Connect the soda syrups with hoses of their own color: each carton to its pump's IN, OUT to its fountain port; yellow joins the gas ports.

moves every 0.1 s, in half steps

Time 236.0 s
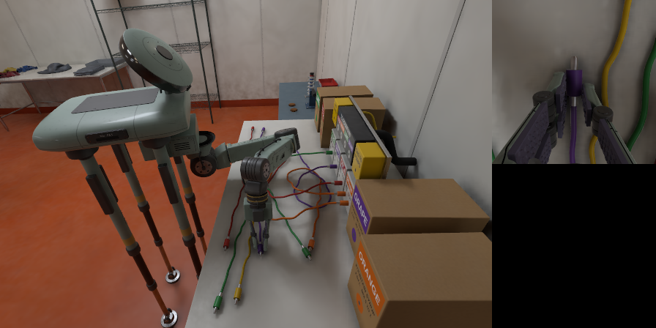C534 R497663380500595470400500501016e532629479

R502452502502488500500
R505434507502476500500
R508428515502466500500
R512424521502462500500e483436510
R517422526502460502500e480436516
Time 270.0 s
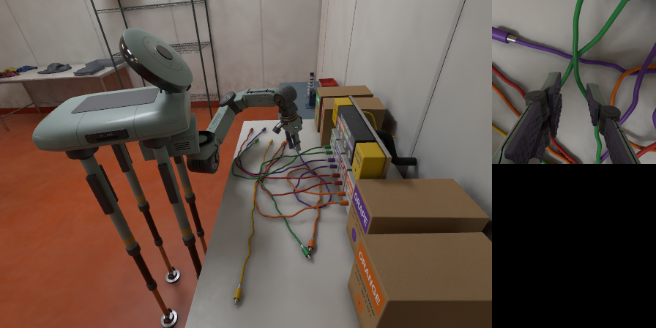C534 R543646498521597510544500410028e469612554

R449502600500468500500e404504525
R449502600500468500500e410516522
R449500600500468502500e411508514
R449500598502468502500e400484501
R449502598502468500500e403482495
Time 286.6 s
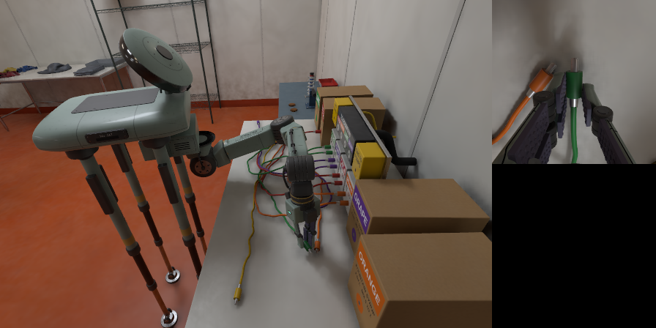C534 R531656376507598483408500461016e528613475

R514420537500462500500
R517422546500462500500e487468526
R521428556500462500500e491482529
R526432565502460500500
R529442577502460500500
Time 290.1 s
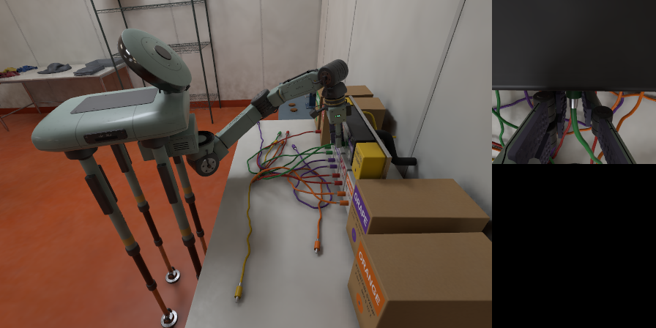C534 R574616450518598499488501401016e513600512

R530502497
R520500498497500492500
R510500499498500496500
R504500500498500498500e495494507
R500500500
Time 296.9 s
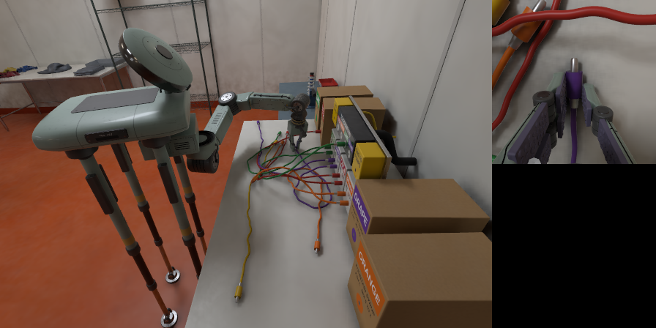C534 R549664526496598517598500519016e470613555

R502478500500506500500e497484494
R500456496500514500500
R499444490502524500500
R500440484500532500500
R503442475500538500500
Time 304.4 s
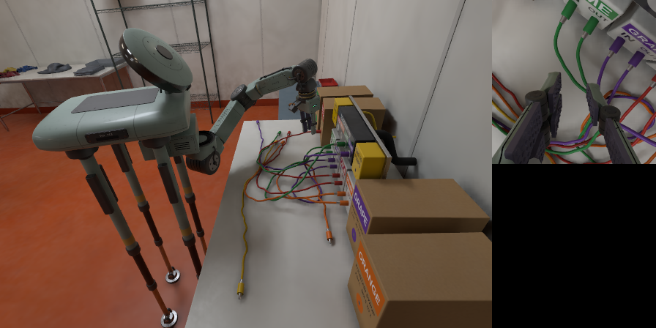C534 R557623492516598508548499412028e488601540

R484538609500468500500e443524547
R483540611502466500500e443528545
R485540612502466500500e444526541
R484540609500468502500e448524534
R485540610500468502500e445520530
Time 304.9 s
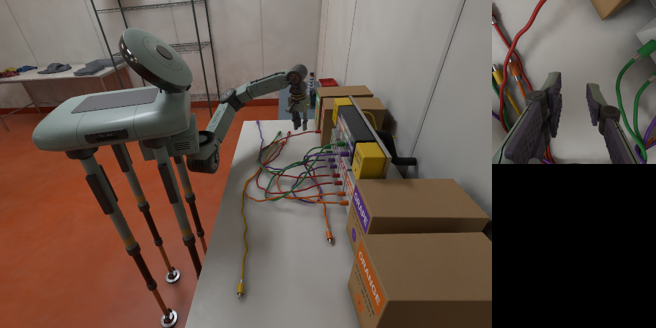C534 R553633520512598512571500430028e473608551

R484540609500468500500e438498519
R484538609502466500500e439492515
R483538611502466500500e451506516
R485540610500468500500e464518516
R486542606500470500500
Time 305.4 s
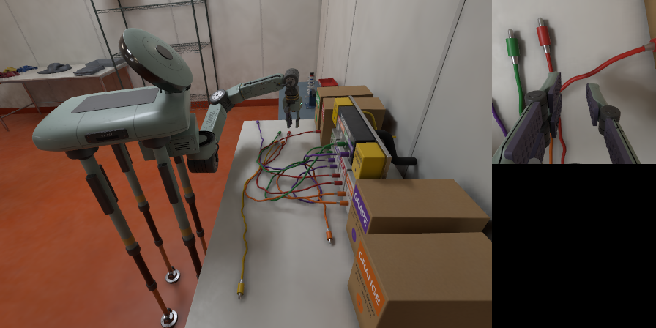C534 R549644549508599515588500453028e460610556

R485538598502472500500
R487534582502476500500
R491528557502486500500
R495516529502494500500
hold
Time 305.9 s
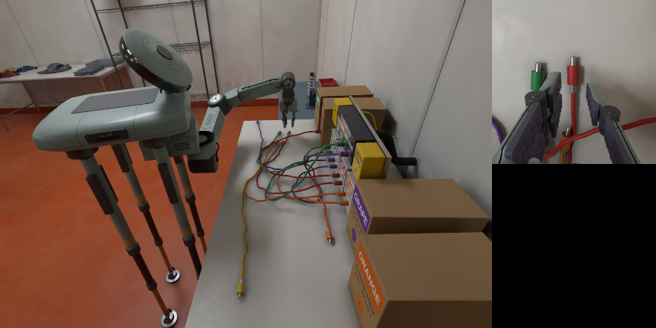C534 R546650564506598517594500467028e456615559

hold
R502500500500500500500
hold
hold
R498518500e496504502
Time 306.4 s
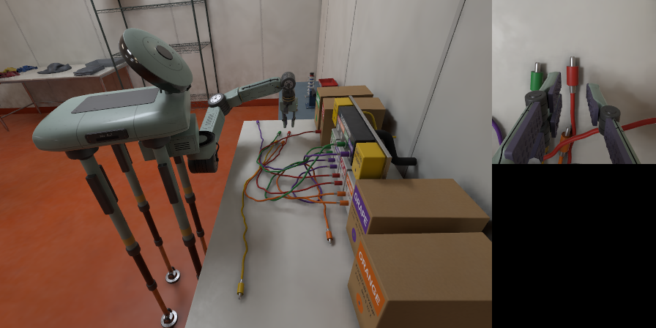C534 R547651564506598517594500467028e456615559

R498538500500498500500e493512505
R498554502e489520507
R500556500500498500500
R500546500
R500532498
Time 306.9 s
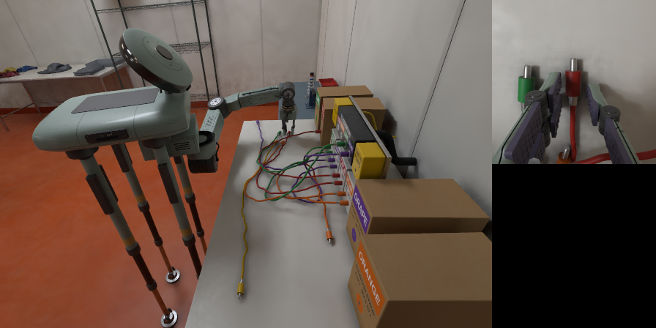C534 R546663564505598517595500468028e455620560

R500516500
hold
R500502500
R500502500500500500472
hold
hold
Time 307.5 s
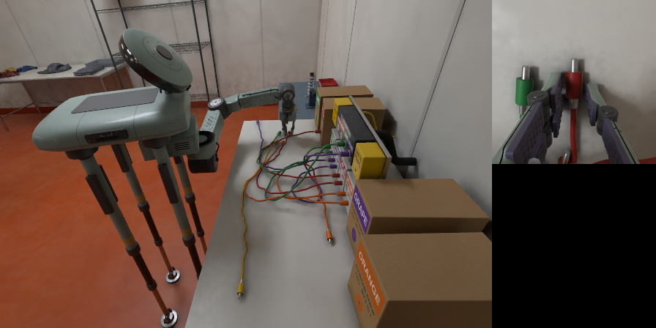C534 R546664564505598517595501468021e455621561

hold
hold
hold
hold
hold
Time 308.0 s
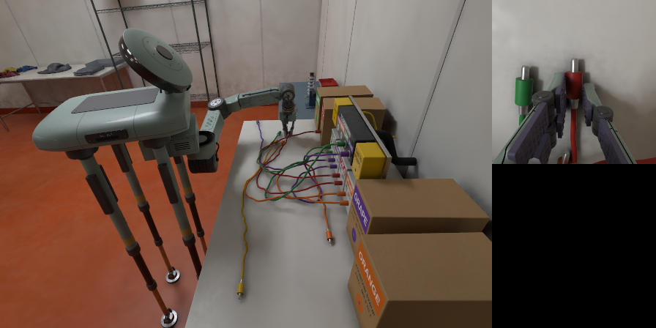C534 R546664564505598517595501468017e455621561

hold
hold
R500488500500502500500
R500466498500508500500
R501444494500518498500
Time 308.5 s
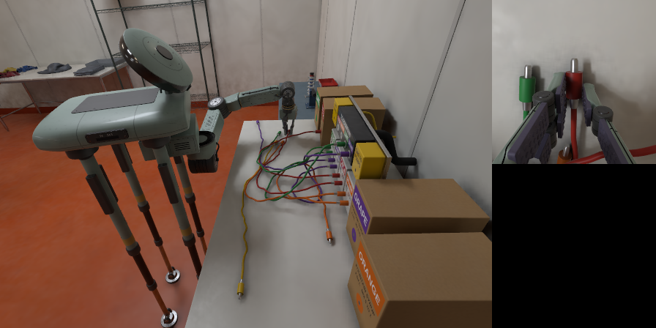C534 R546660564506598517593500464016e455620560

R502432486500528500500e501470492
R505430477500534500500e503466490
R508430467500538500500
R509436459500538500500
R511438452500540502500
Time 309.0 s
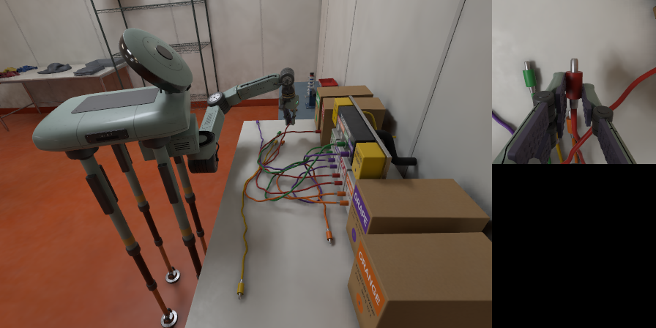C534 R548643556512598514578500437016e456613558

R512440444500540502500
R513444438498540500500e523476487
R516452430498540500500e525478487
R516460426498538500500e529482487
R519466417500538500500e535486486
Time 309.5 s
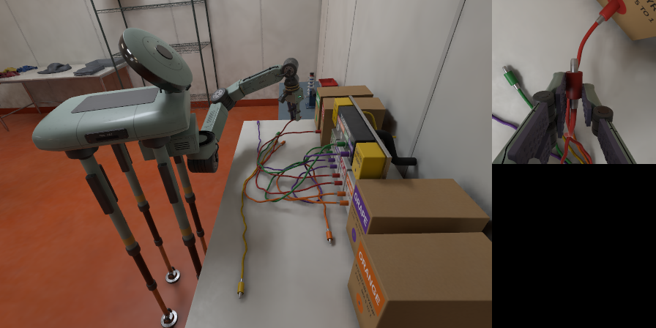C534 R552630539515598509551500414016e462608555

R520472413500538500500e538488484
R522474409500538500500e542488481
R521474405498538500500e548488478
R523472401498540500500e551484474
R524470397498538500500e557482467
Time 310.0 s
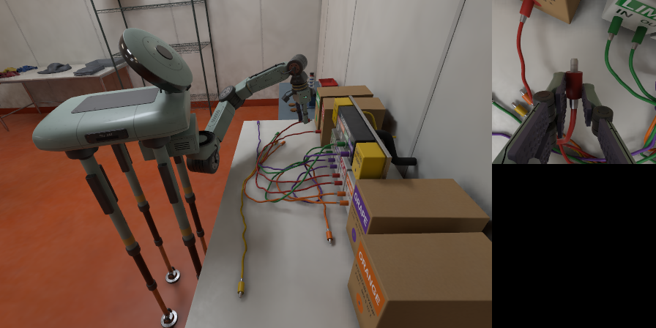C534 R557623515518598504519500402016e473604550

R524470393500536500500e560482463
R526470390500534500500e561480457
R529474398500530500500e559480453
R535478403498524500500e561482449
R542486425498516500500e555488451
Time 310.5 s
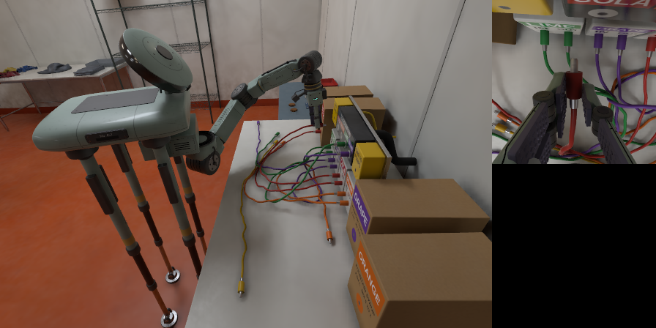C534 R565616488517598499492500400016e489599538

R547498452500510500500e546494461
R538504480
R519504492
R504502500500500498500
hold
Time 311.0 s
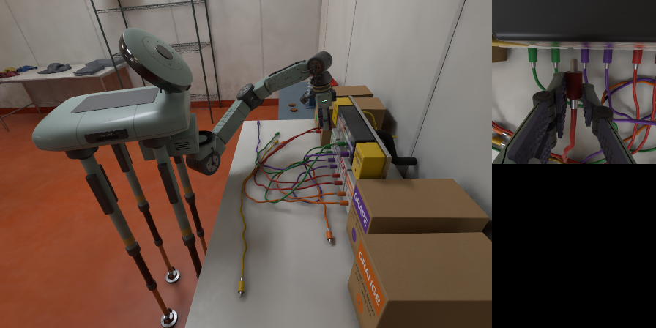C534 R571617484518598498489500401016e496598532

hold
hold
R506498499
R516498500
R524500497
R528502497500500498500
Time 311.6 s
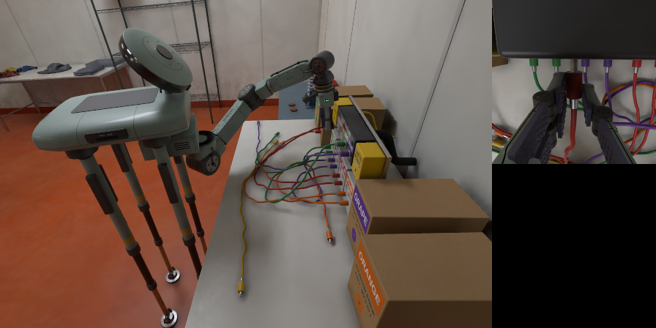C534 R574616484518598498489500401016e498599530

R526500495500500496500
R524500495499500494500
R528500495499500492500
R534500494499500488500
R536500494
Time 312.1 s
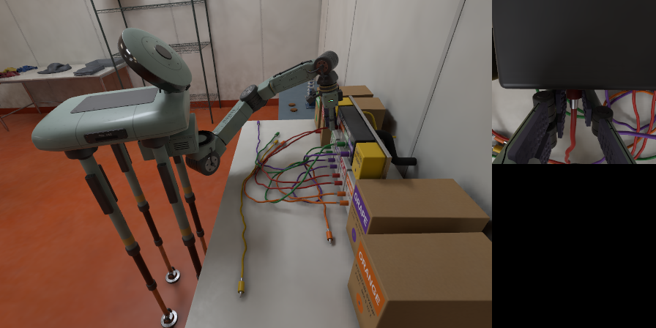C534 R578617483519598498489501401016e500599528

R529500493
hold
R528502495
R518500498497500492500
R508500499498500496500e493496505
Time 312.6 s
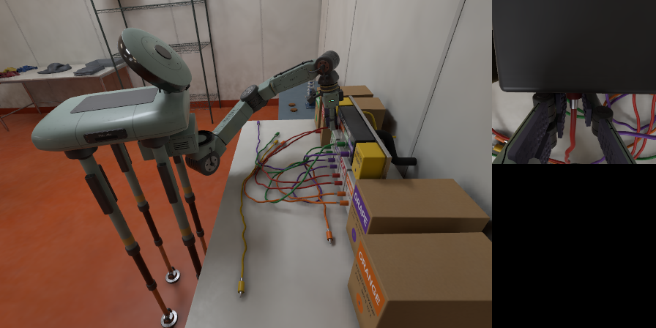C534 R578616483518598499489501401016e501599528

R502500500498500498500e491496505
R498500500
hold
hold
R500500500500500500511
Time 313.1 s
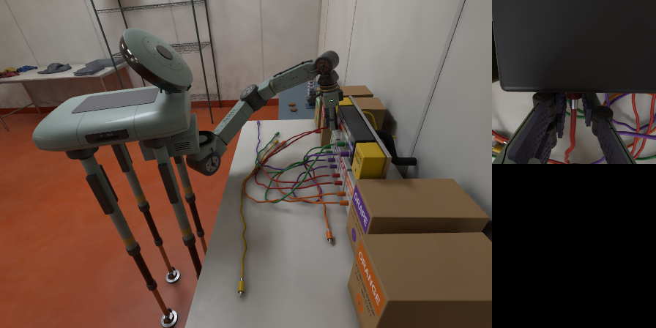C534 R578616483518598498489500401016e500599528

hold
R500500500
R498496500
R484482504500496500500
R467466510500488500500
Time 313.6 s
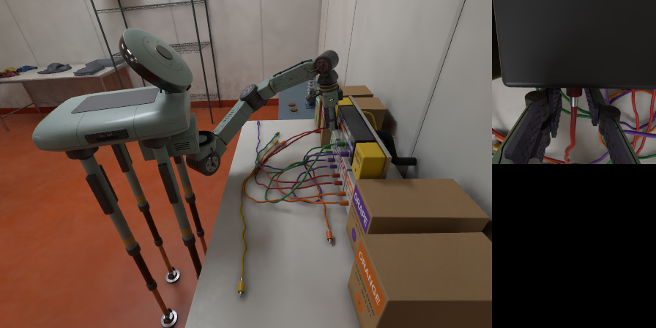C534 R577615484518598498490500401028e499598528

R447464526500476500500
R437478546500466500500e442480537
R434506560500462500500e433492548
R437528564500460502500e430506554
R439542563500460502500e432516554
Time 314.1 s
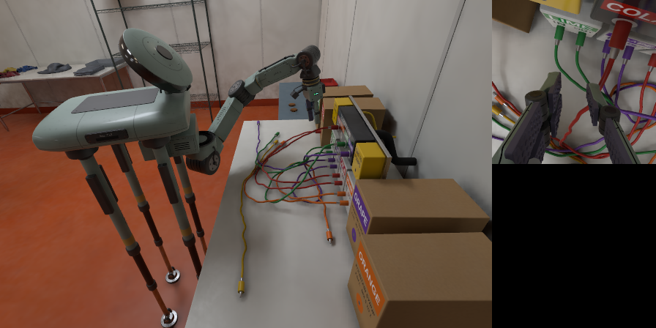C534 R561613495518598504518500402028e485595538

R443548561498460502500e431518550
R443552561498460502500
R443554561500458502500
R444552559500460500500
R444554559500460500500e429518532
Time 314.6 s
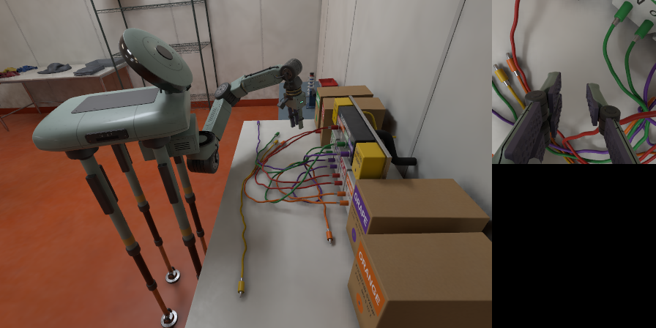C534 R547626511516598510552500415028e467601550

R444554559500460502500e429516526
R444552559500460502500e430518522
R445552561500460502500e430522520
R445552561500460500500e429520516
R446554557500460500500
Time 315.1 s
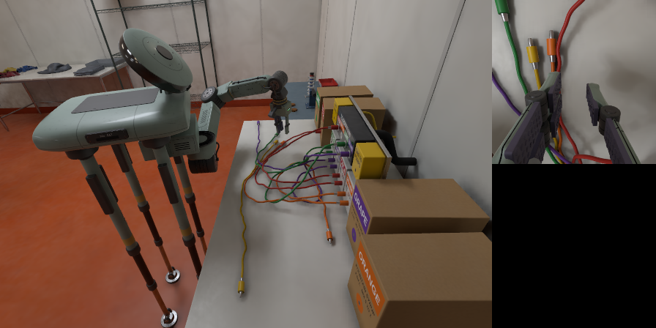C534 R532640526511598514579500438028e448606556

R448552552500462500500
R459546545500472502500
R469536532498482502500
R484522518
R494508505500498500500
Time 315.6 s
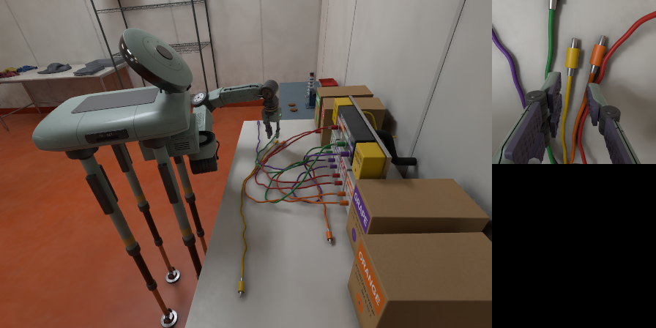C534 R523650536508598516590500457028e436611558

R500500500
hold
hold
hold
R500482500
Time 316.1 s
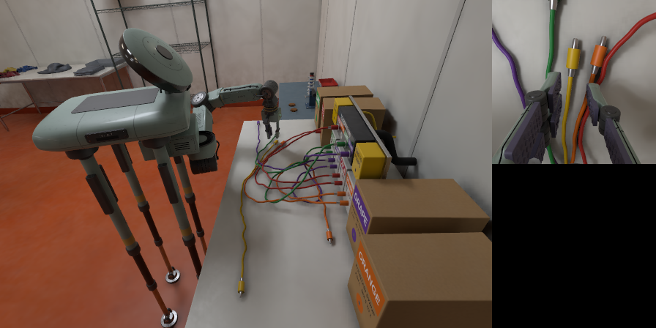C534 R523650536508598516590500457028e436611558

R498464500500504500500
R487464491500512500500e491484493
R476486483500516500500
R480530486500516500500
R491568495500512500500
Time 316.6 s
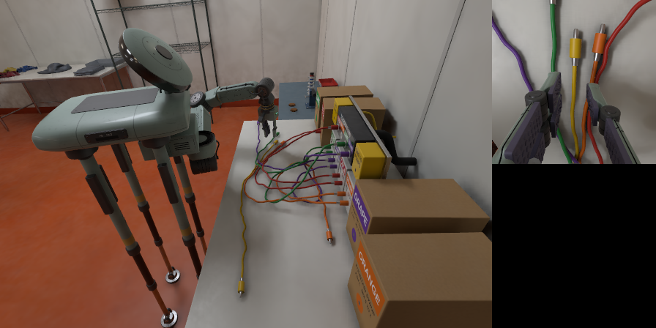C534 R519649534510598515585500448028e433611558

R500584500500508502500
R500574498e495532509
R500554498e494518505
R500534502e494516505
R507516511e500510504
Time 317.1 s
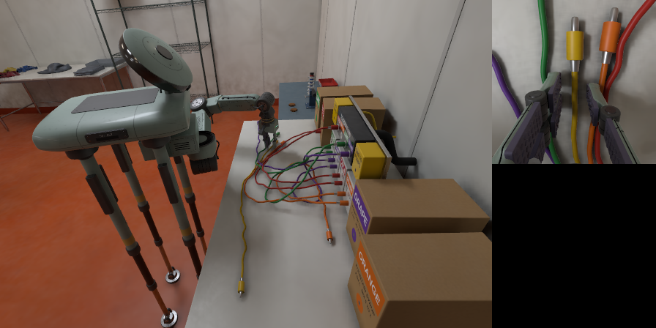C534 R519663534509598515584500446027e432619560

R514508520
R520508532
R522508536
R522508532
R517508528
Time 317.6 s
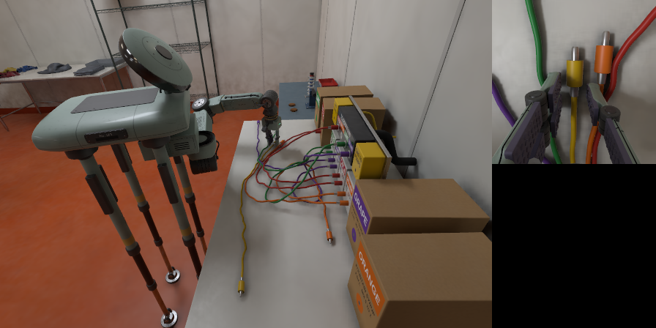C534 R524663540508599515584501446028e435620561

R512508519
hold
hold
hold
R502500502
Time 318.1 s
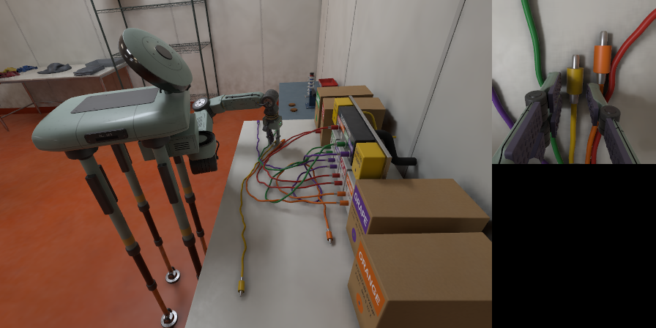C534 R524663541508599515584501446028e435620561

R500494502502500496493
R502494500
hold
R502498498
R502502498
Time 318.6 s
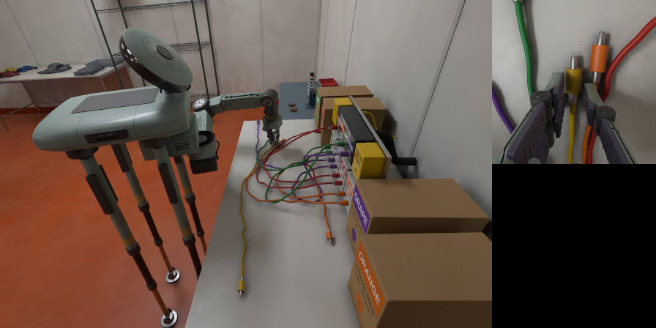C534 R525662541510598515584500446020e435620561

R502506498
R502510500
R500510500
R500508500
R500506500
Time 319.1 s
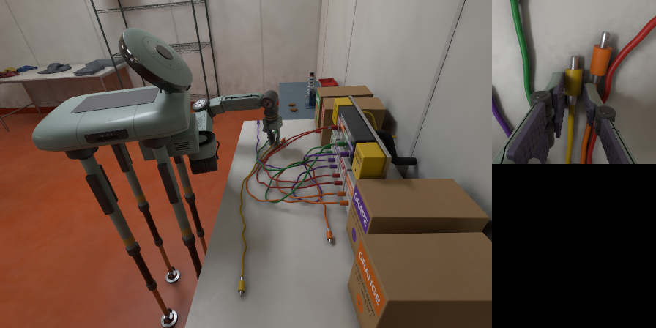C534 R525663541510598515584500446020e435621561

hold
R500506500
hold
hold
R500500500
R500494502
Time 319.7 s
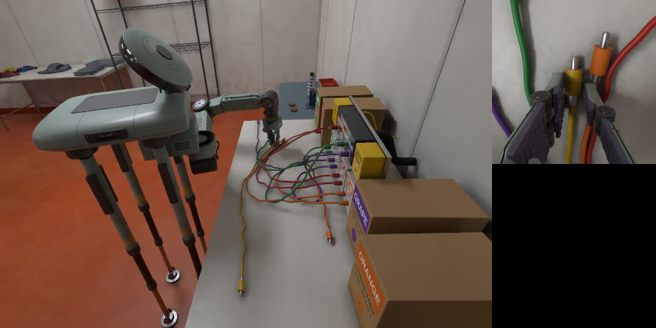C534 R525663541510598515584500446021e435621561

R496494504
R493496507
R493502507e490494497
R496508504
R498510502
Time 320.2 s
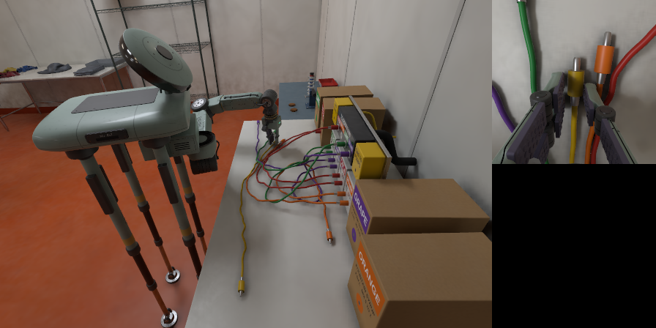C534 R524663542510598515584500446021e433620561

R500508500
hold
hold
hold
R502502500500500500479
hold
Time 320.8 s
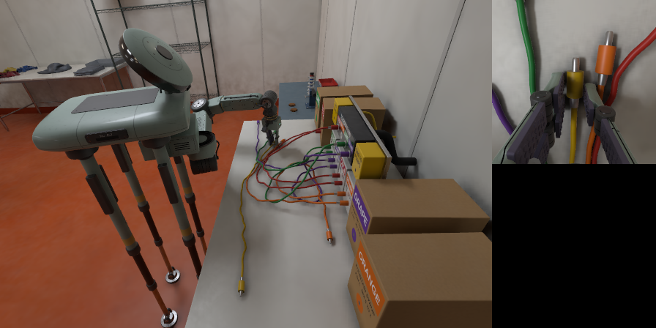C534 R524664542509598515584500446018e433621561

hold
hold
hold
hold
hold
